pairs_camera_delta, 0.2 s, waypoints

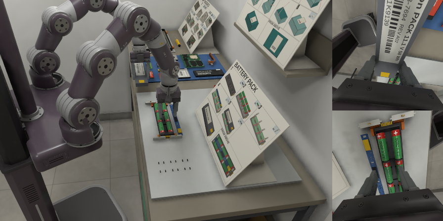R 6 13 1175, -3 80 60, -99 8 -15, 53. L -125 -167 1348, 2 95 30, 99 -7 15, 59. Base. Camera 781, 4 -79 -61

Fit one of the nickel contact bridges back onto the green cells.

R: position x=+12 y=+16 z=-37 rotation rx=-2.3 ry=+0.0 rz=-0.2 grip=+10 | L: position x=+0 y=+0 z=+0 rotation rx=+0.1 ry=+0.0 rz=+0.0 grip=-10 | base forward=+0 left=+0 turn_left=+0.0
